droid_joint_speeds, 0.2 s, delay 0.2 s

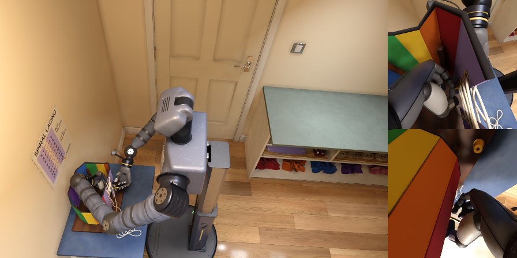R joints 15 41 -62 97 96 -25 118, 394 -18 164, 32 94 10, -12 15 -98, 6, tips 17 32 106, 18 62 108, 7 44 73, -10 40 64, -22 39 58. L joints 44 6 -62 60 73 -84 -28, 421 -23 154, -54 24 -81, -8 94 34, 0, tips 17 -38 107, 19 -52 108, 6 -44 67, -10 -42 60, -22 -41 55. Torso joints 924. Base. Camera 46 649 1600, -4 -61 -79, -100 -3 7

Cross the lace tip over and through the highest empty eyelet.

[0.00, 0.00, -0.01, 0.01, -0.02, 0.01, 0.02, 1.00, 0.000, 0.025, 0.000, -0.001, -0.024, 0.000, 0.000, -0.001, 0.008, 0.000, 0.000, 0.000, 0.000, 0.000, 0.000, 0.00, 0.00, 0.00, 0.00, 0.00, 0.00, 0.00, 1.00, 0.000, 0.000, 0.000, 0.000, 0.000, 0.000, 0.000, 0.000, 0.000, 0.000, 0.000, 0.000, 0.000, 0.000, 0.000, 0.000, 0.000, 0.000, 0.00]
